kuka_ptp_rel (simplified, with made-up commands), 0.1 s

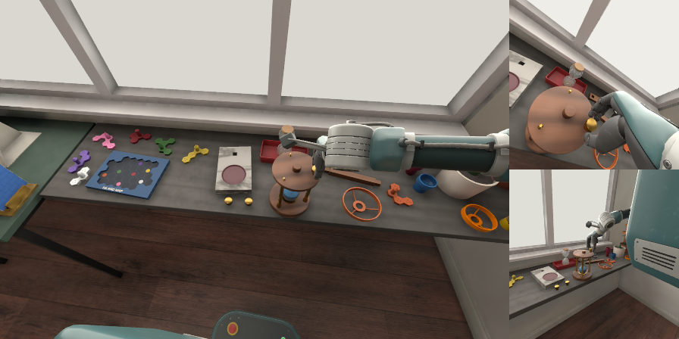R joints 102 44 -115 124 49 -71 96, 503 -93 196, 0 0 -100, 100 -8 0, 29, tips 15 24 124, 24 69 125, 6 69 125, -10 40 63, -21 39 57. Torso joints 708. Base. Camera 127 10 661, 59 11 -80, 18 -98 0

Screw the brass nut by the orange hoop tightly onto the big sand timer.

PTP_REL {A1 1.60, A2 1.82, A3 -1.71, A4 -1.32, A5 3.84, A6 8.08, A7 -12.27}
GRIP(29.6)
